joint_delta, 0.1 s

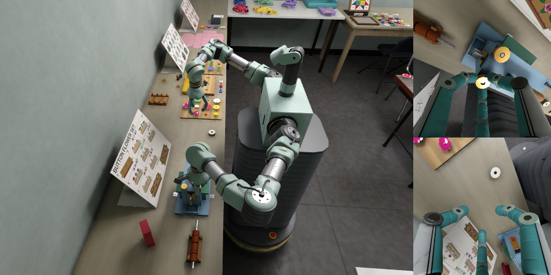R joints 107 32 -92 110 -112 113 101, 443 -125 235, 1 -2 -100, -50 87 -2, 57, tips 0 -37 147, 31 18 147, -32 19 147. L joints 116 70 -113 124 -111 97 -5, 390 331 166, 4 -8 -100, 88 -46 8, 21, tips 0 19 146, 15 -9 146, -17 -9 147. Torso joints 338. Base. Camera 311 928 1056, 5 -71 -70, -100 -7 0

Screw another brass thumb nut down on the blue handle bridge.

R500501500501500500501501i500500500m500500500 L513497484502504490150485t500492497i491507495m510507495 B500500500
